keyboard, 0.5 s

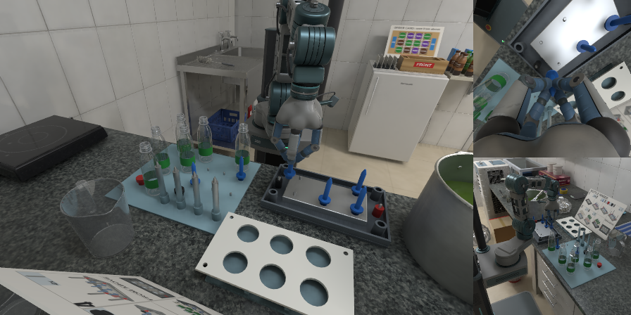R 150 327 514, -1 100 1, -34 1 -94, 6, tips 0 -11 157, 12 0 156, 0 13 157, -13 0 157. Base. Camera 484, 1 55 84, 100 -1 0

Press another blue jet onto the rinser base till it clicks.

> d15 f31 s8 q1 x6
